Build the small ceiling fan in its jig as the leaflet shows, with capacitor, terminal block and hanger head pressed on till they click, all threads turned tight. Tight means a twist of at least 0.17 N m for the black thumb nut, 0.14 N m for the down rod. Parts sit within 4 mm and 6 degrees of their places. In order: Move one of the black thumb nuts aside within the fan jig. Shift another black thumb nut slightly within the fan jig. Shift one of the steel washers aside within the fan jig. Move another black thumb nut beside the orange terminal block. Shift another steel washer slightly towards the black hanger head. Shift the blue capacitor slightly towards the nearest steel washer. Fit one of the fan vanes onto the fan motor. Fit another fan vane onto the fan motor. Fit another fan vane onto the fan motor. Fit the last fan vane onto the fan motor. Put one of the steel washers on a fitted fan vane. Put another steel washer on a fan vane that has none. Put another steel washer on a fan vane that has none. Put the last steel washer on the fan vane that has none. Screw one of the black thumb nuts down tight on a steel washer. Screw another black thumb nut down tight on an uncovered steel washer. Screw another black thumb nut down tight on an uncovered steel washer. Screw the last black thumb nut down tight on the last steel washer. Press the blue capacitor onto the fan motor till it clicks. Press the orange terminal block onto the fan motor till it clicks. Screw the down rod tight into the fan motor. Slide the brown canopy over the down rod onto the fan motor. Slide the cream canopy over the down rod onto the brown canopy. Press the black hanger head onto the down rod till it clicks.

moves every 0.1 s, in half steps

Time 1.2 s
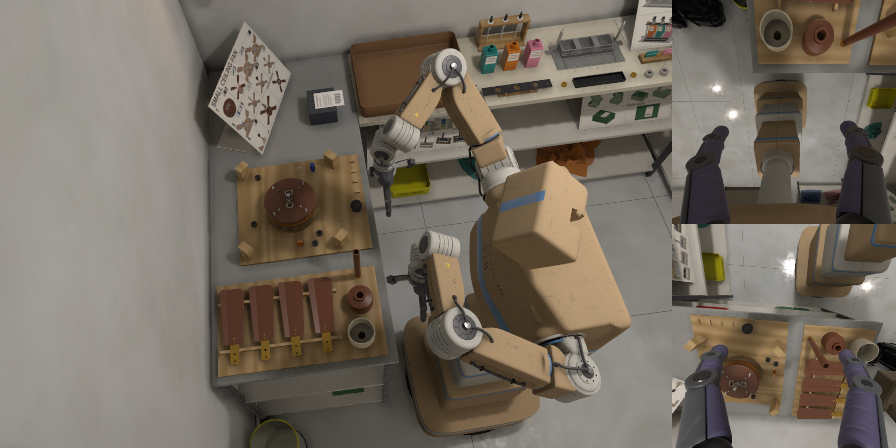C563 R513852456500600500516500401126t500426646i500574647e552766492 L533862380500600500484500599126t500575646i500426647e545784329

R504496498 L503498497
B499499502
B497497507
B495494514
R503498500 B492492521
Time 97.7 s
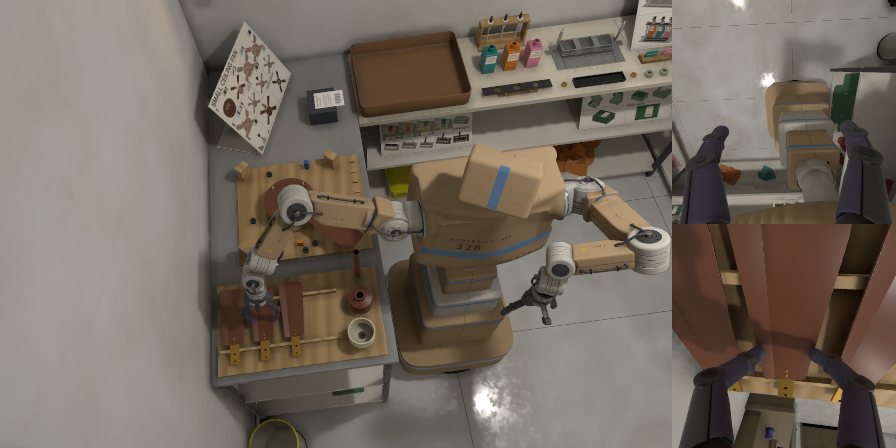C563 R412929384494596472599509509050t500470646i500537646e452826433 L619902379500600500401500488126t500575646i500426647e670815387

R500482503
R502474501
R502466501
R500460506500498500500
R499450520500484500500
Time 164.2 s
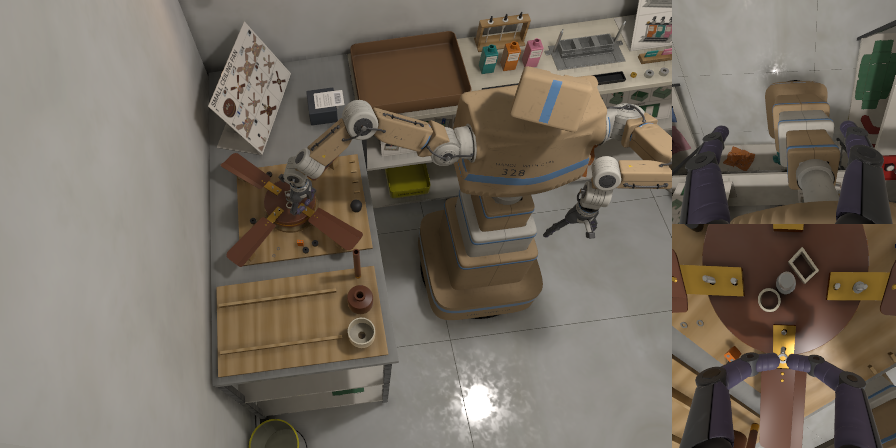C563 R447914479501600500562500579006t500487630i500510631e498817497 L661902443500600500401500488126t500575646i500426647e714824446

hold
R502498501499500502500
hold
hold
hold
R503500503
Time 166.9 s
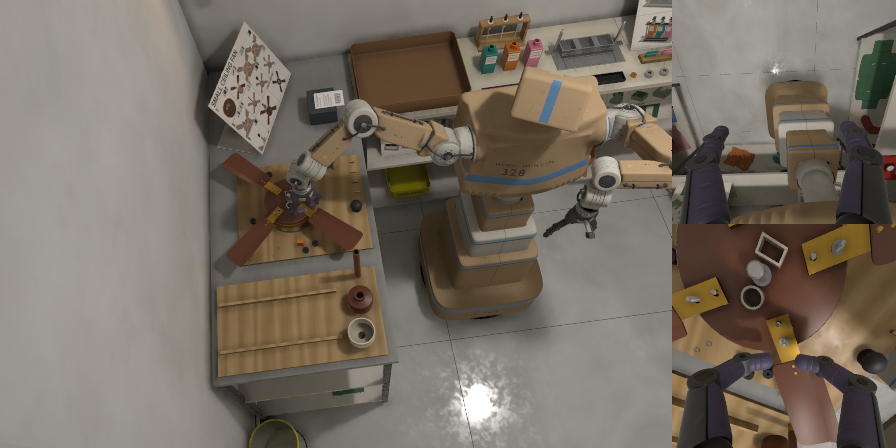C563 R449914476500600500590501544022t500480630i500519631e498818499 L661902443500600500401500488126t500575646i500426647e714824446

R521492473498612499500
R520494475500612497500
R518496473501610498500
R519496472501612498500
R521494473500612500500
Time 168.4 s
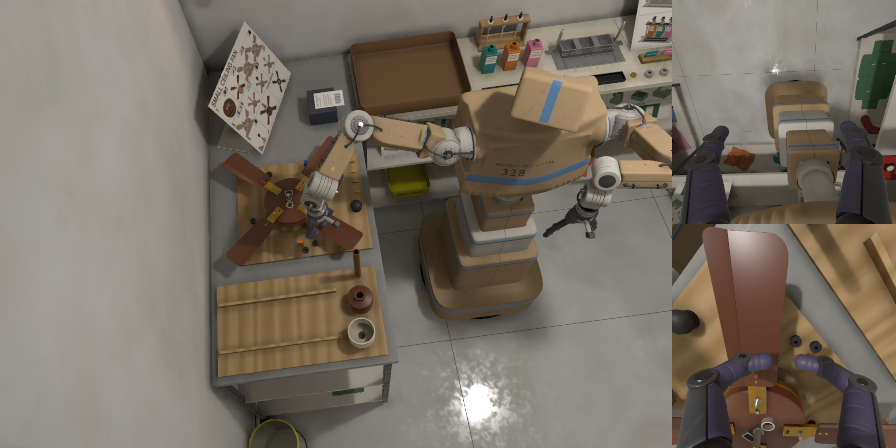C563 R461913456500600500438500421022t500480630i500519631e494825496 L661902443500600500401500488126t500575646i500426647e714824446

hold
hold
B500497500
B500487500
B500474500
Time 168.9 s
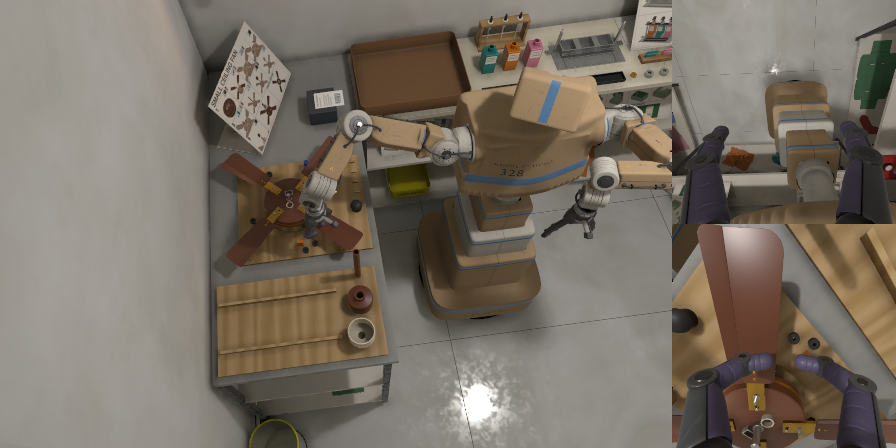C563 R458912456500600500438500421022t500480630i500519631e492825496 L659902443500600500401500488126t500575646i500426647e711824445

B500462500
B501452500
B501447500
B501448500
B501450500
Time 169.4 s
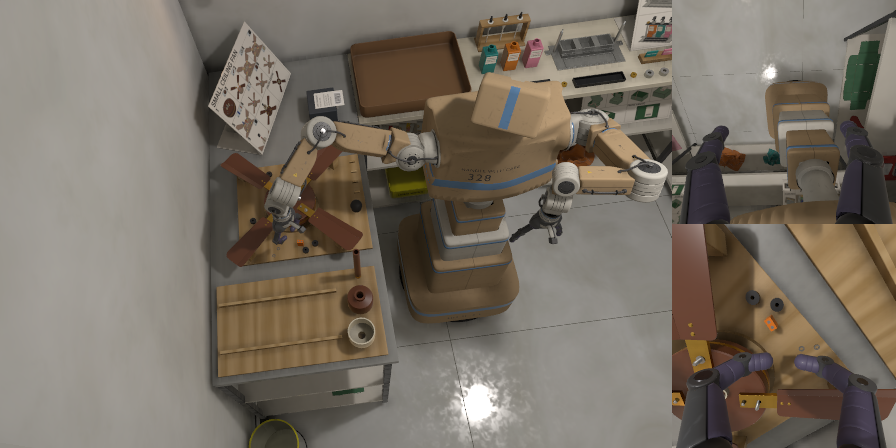C563 R431913452500600500438500421022t500480630i500519631e468825493 L632902439500600500401500488126t500575646i500426647e687824442

B500458499
B500470499
B500483500
hold
hold
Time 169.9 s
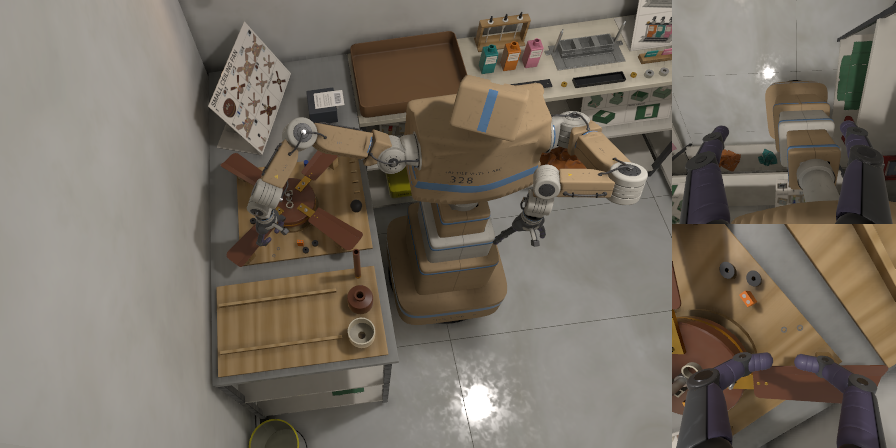C563 R421912451500600500438500421022t500480630i500519631e454825492 L621902438500600500401500489126t500575646i500426647e674824441

hold
hold
hold
hold
hold
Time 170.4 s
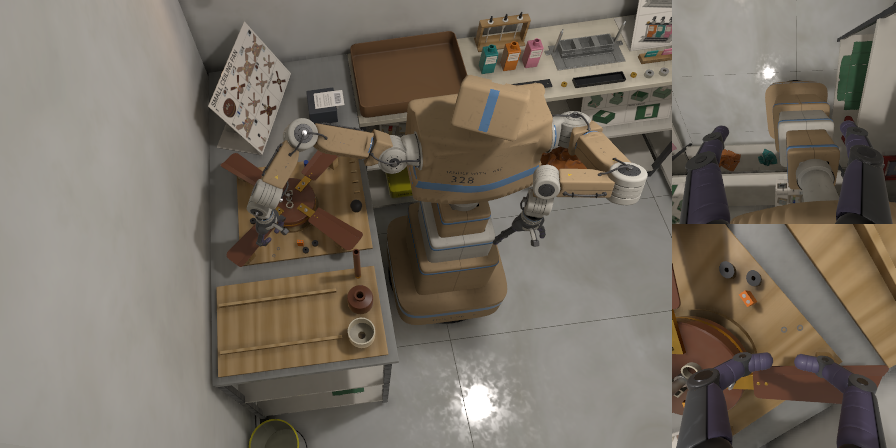C563 R421913451500600500438500421022t500480630i500519631e454825491 L621902438500600500401500488126t500575646i500426647e673824441

hold
hold
R502500501
R503512503
R504526501
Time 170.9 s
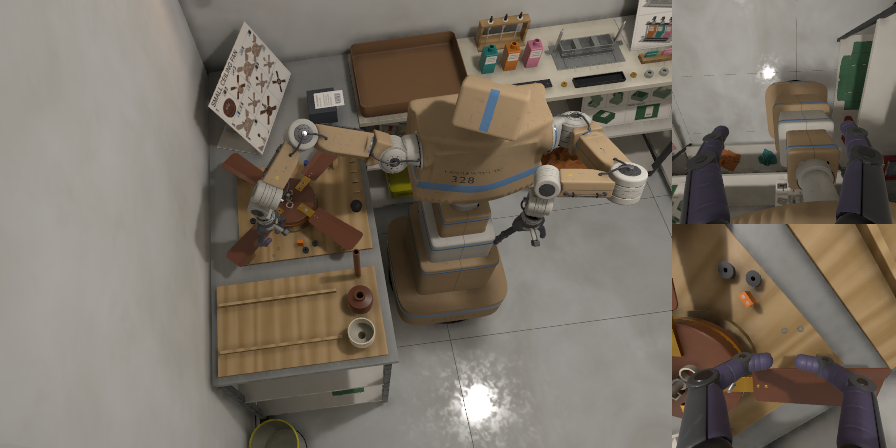C563 R421915451500600500438500421022t500480630i500519631e454826491 L621902438500600500401500488126t500575646i500426647e673824441

R504542501
R504554501
R503560503
R503560503
R503554503
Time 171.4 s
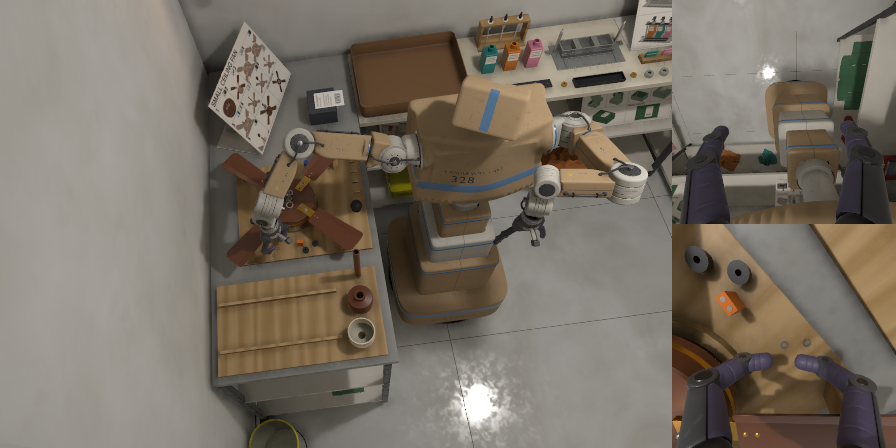C563 R421931451501600500438501421022t500480630i500519631e451834490 L621902438500600500401500488126t500575646i500426647e673824441

R503544503
R502532501
R502522501
R500508503
hold
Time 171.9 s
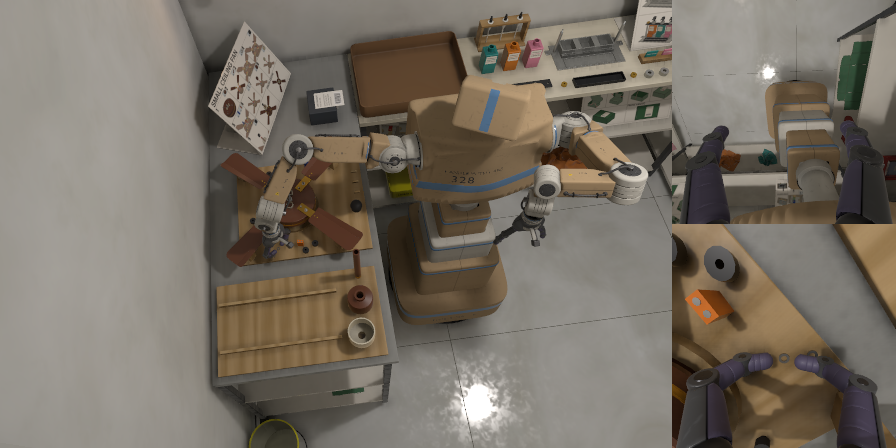C563 R421937451500600500438500421022t500480630i500519630e450838488 L621902438500600500401500488126t500575646i500426647e673824441

hold
Rt500506500i500495500
hold
Rt500505500i500495500
Rt500503500i500495500
Ri500495500
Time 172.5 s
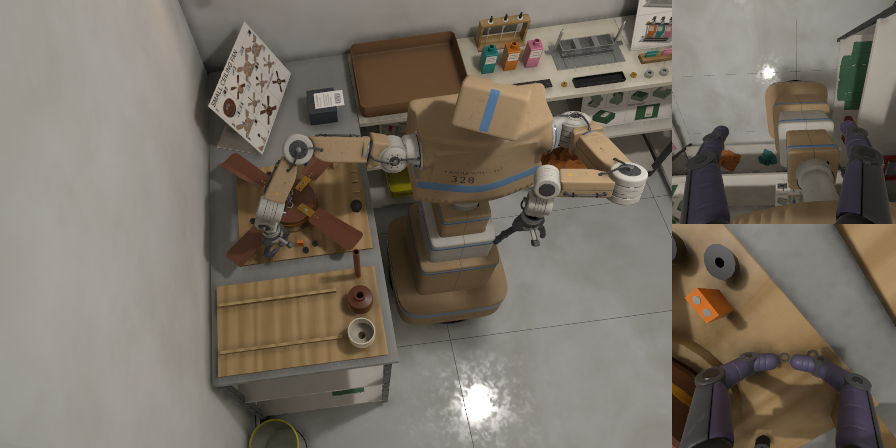C563 R421937451500600500438500421011t500486630i500514630e450838488 L621902438500600500401500488126t500575646i500426647e673824441

Rt500503500i500495500
Rt500503500i500495500
R503500503t500504500i500495500
Rt500500499i500498499
R503500503t500502498i500495497
R502498501
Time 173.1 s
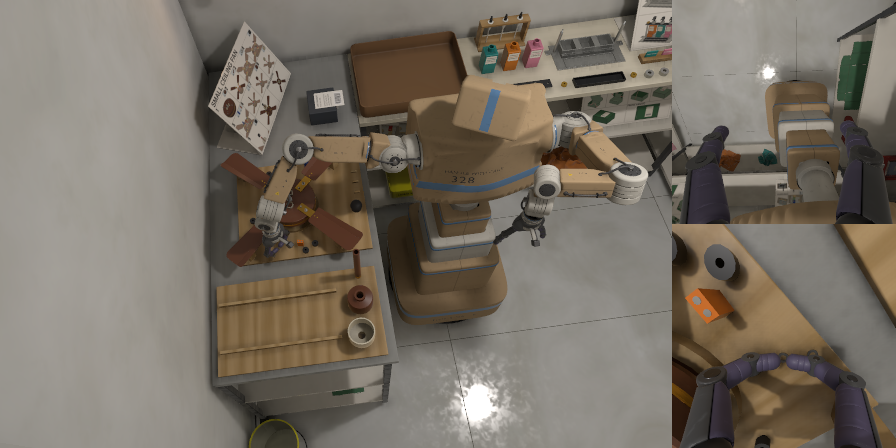C563 R421937451500600500438500421005t500488630i500510630e450838488 L621902438500600500401500488126t500575646i500426647e673824441

Rt500503498i500494497
R503498503
hold
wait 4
R503494503
R503490503
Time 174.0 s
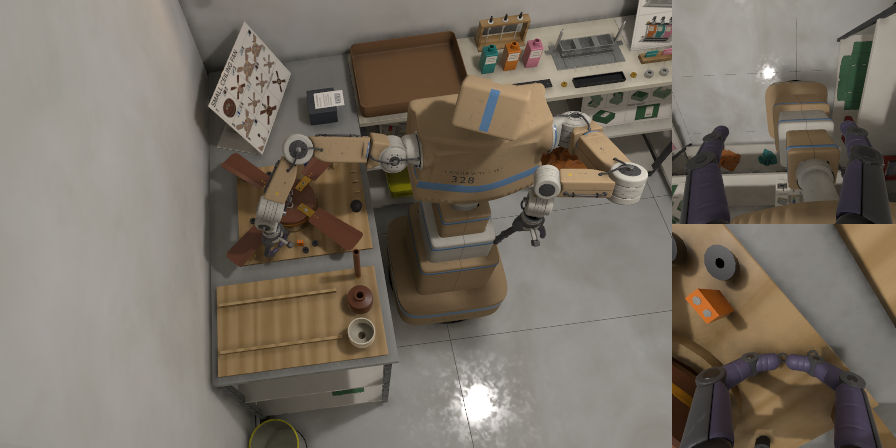C563 R421937451500600500438500421005t500488630i500510630e450838488 L621902438500600500401500488126t500575646i500426647e673824441

R500486503
R500480503
R502462504
R503442503
R503416503
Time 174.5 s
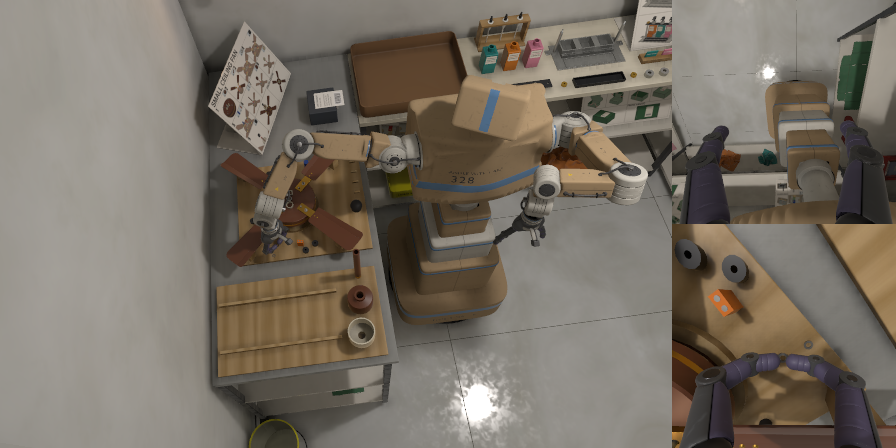C563 R421930451500600500438500421005t500488630i500510630e451834490 L621902438500600500401500488126t500575646i500426647e673824441

R500398506500496500500
R500408521500476500500
R500430543501452498500
R497458567501424498500
R496476584500402500500
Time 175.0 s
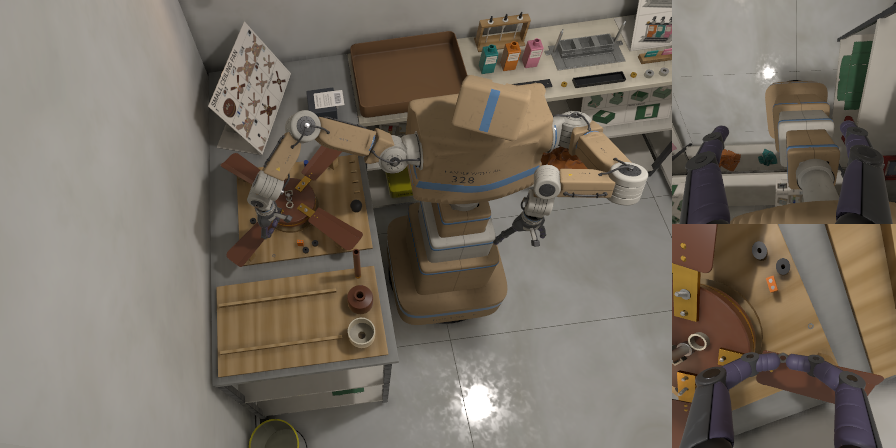C563 R421910459500600500468500405005t500488630i500510630e457820497 L621902438500600500401500488126t500575646i500426647e673824441

R495494588500396500500
R496508584501400498500
R499514552501436498500
R502514525500470500500
R502516510
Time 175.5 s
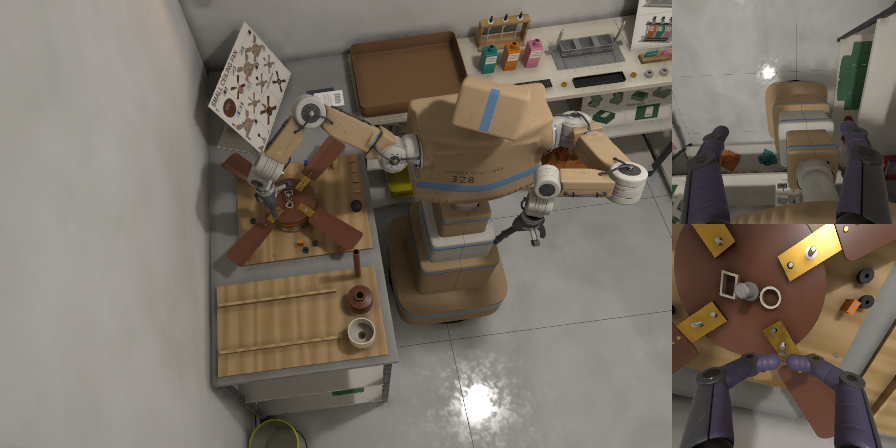C563 R420912475500600500536500407005t500488630i500510630e461815505 L621902438500600500401500488126t500575646i500426647e673824441

R502518504
R502510501
R502502501
hold
hold
hold
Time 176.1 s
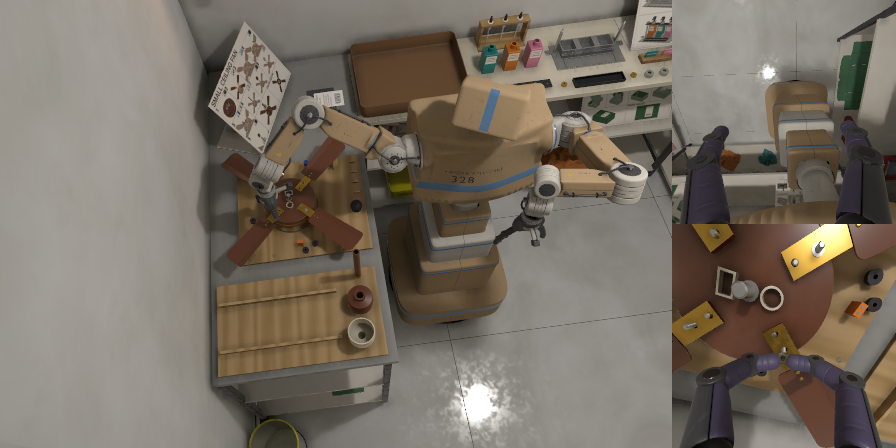C563 R420915476500600500537500407005t500488630i500510630e460817505 L621902438500600500401500488126t500575646i500426647e673824441

R503500503
R503506503
R502508501
R502508501
R502508501
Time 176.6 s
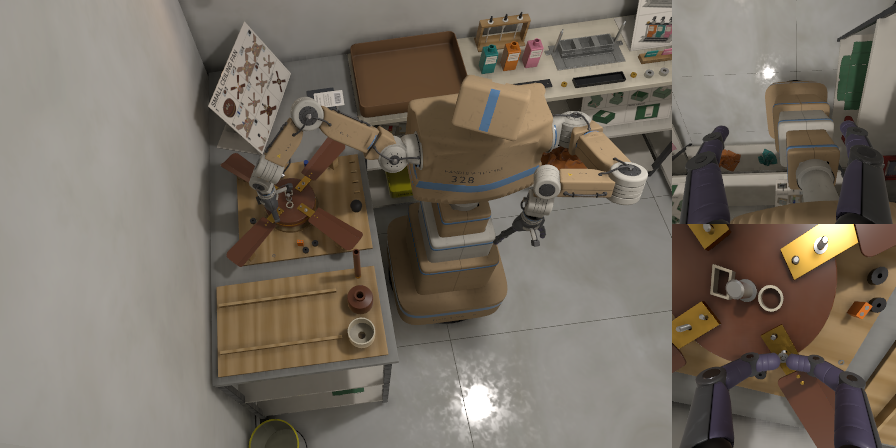C563 R420917476500600500537500407005t500488630i500510630e459818505 L621902438500600500401500488126t500575646i500426647e673824441

R503508503
R503508503
R503506503
hold
hold
hold
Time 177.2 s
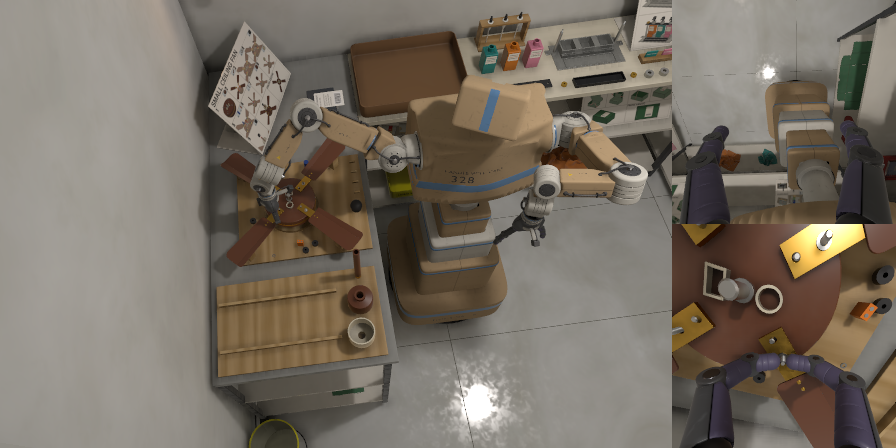C563 R420920476500600500537500407005t500488630i500510630e458819505 L621902438500600500401500488126t500575646i500426647e673824441

Rt500502500i500497499
R502498501t500499500i500501500
Rt500497500i500503500
R500492503t500495500i500505500
R502474504t500494500i500508500
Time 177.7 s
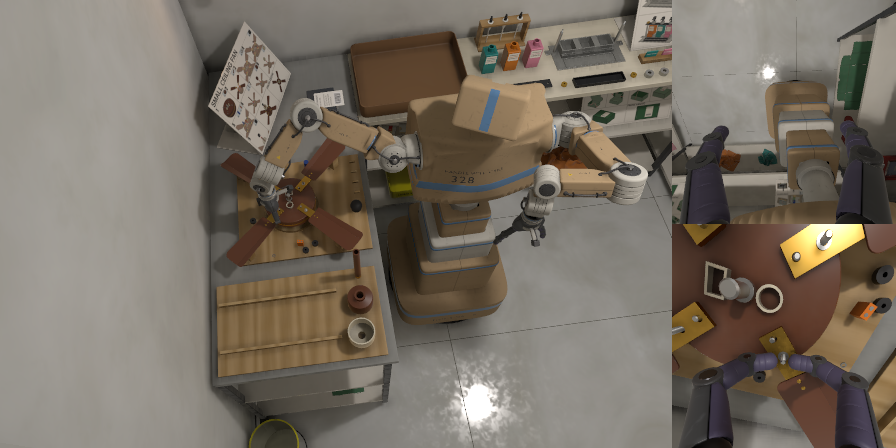C563 R420919476500600500537500407013t500484630i500513631e458819505 L621902438500600500401500488126t500575646i500426647e673824441

R510460498500504500500i500507500
R539472473500524500500
R566490446500548500500
R567504423500568500500
R545510415498580499500
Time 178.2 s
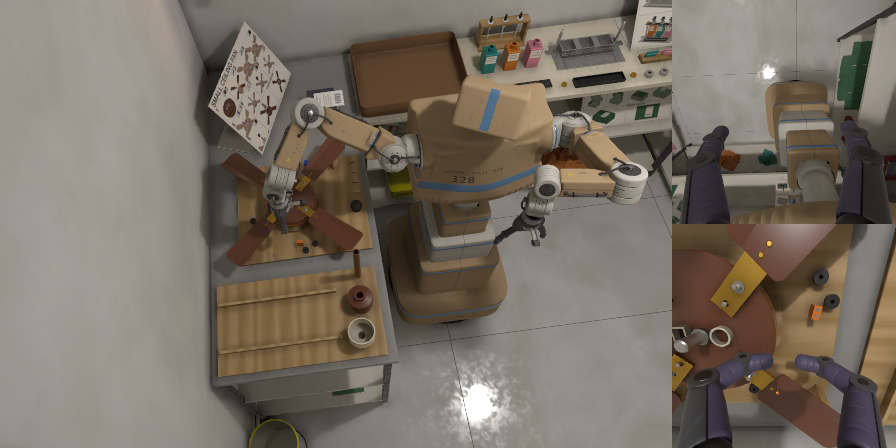C563 R431915463500600500499500400022t500481630i500519631e459818505 L621902438500600500401500488126t500575646i500426647e673824441

R500518412498586499500
R458526418500584500500
R434540432500572500500
R430546452499554502500
R452538476499532502500
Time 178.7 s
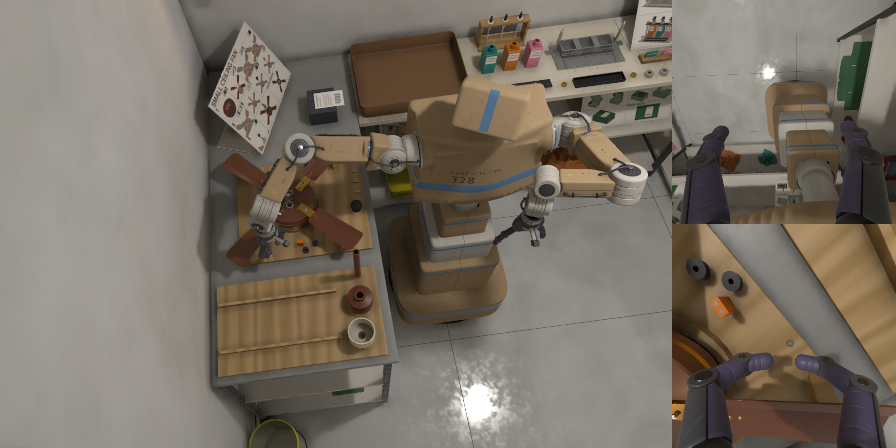C563 R419925444501600501440501420022t500481630i500519631e451835485 L621902438500600500401500488126t500575646i500426647e673824441

R481524497
R495508503
R500500503
R502498504499500502500
hold
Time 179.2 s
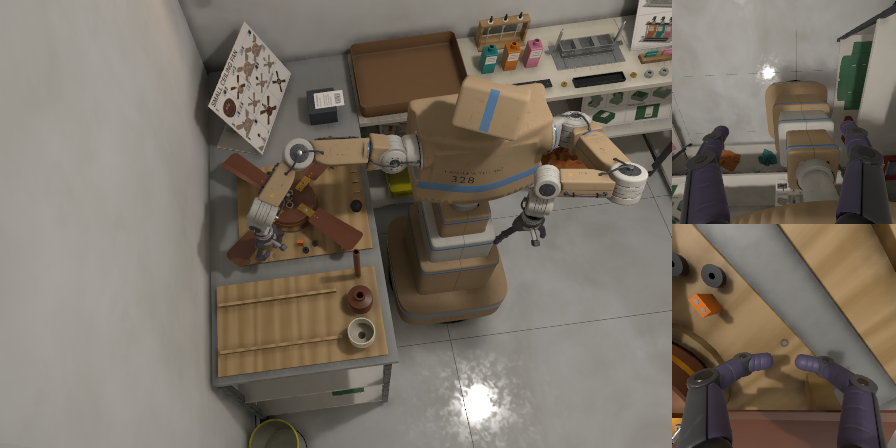C563 R417928444500600500438500421022t500481630i500519631e451838483 L621902438500600500401500488126t500575646i500426647e673824441

hold
R503508500
R506522500
R504530501
R503532503
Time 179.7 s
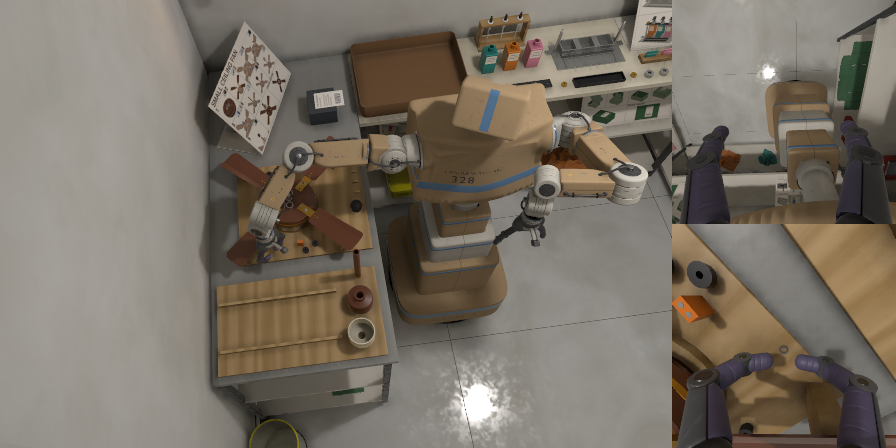C563 R417933444500600500438500421022t500481630i500519631e450840482 L621902438500600500401500488126t500575646i500426647e673824441

R503528503
R503522505
R503510503
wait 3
R502498504
R502500504
R503496503
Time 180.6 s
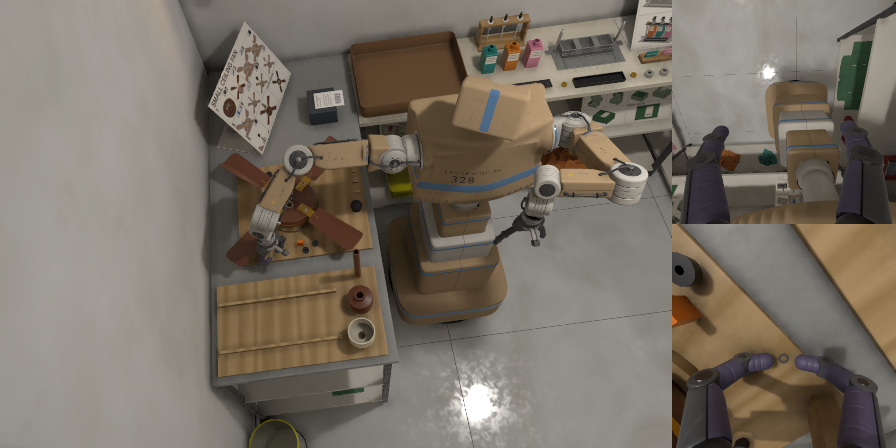C563 R417937444500600500438500421022t500481630i500519630e450843482 L621902438500600500401500488126t500575646i500426647e673824441

R502496504
hold
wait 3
Rt500504500i500498500
Rt500506500i500495500
R502498504
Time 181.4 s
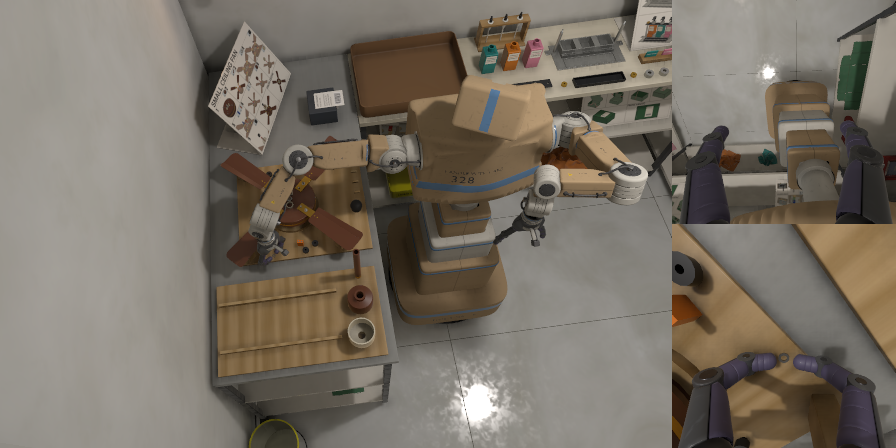C563 R417937444500600500438500421014t500485630i500516630e450843482 L621902438500600500401500488126t500575646i500426647e673824441

Rt500503500i500495500
R503500503t500502500i500495500
Rt500502500i500495500
Rt500503500i500495500
Rt500503500i500495500
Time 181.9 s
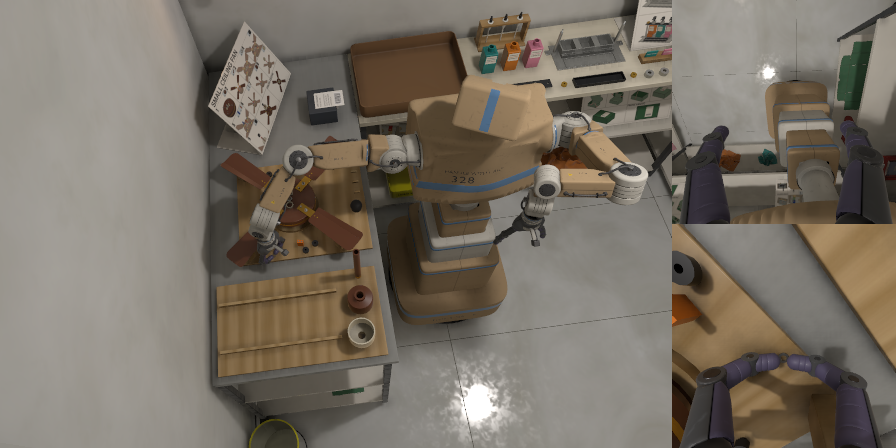C563 R417937444500600500438500421006t500488630i500511631e450843482 L621902438500600500401500488126t500575646i500426647e673824441

Rt500499500i500499500
Rt500501499i500496498
R503498503t500502498i500495497
Rt500503498
hold
R503498505
